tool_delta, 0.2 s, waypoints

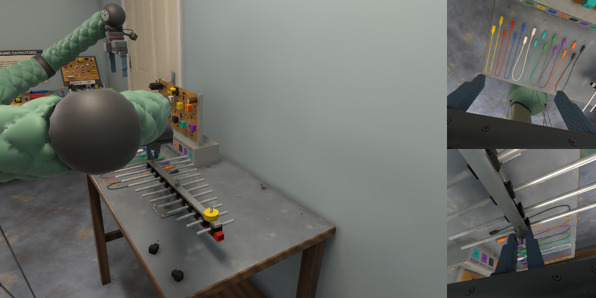R -224 428 984, -18 90 40, -91 0 -41, 14. L -417 209 1317, 0 100 0, 61 0 -79, 110. Camera 577, 1 38 93, 100 -3 0

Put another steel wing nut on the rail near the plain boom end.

R502499504500500500487 L500500500500500500500
